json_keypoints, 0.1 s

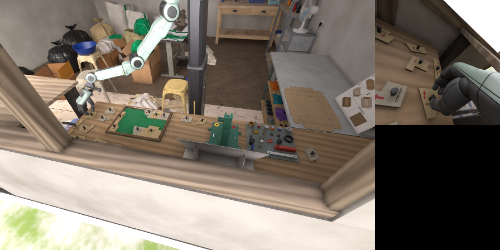R 634 473 51, 0 0 -100, 49 87 0, 22, tips 19 36 148, 31 78 150, 8 77 150, -13 49 79. Base. Camera -362 1271 886, 19 -69 -70, -97 -24 -2
{"arm": {"points": [633.6, 472.7, 170.7, 623.3, 454.2, 50.8, 644.0, 490.9, 50.7], "thumb": [19.4, 36.3, 148.3], "index": [30.8, 78.5, 149.6], "middle": [7.8, 76.6, 149.7], "ring": [-13.4, 48.5, 79.2]}, "base": [0.0, 0.0, 0.000]}

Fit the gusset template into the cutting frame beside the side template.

{"arm": {"points": [633.3, 472.7, 153.6, 623.6, 454.5, 33.5, 644.0, 490.8, 33.6], "thumb": [19.4, 36.5, 148.5], "index": [30.8, 79.5, 149.6], "middle": [7.8, 75.9, 149.9], "ring": [-13.4, 48.5, 80.6]}, "base": [0.2, 0.0, 0.000]}
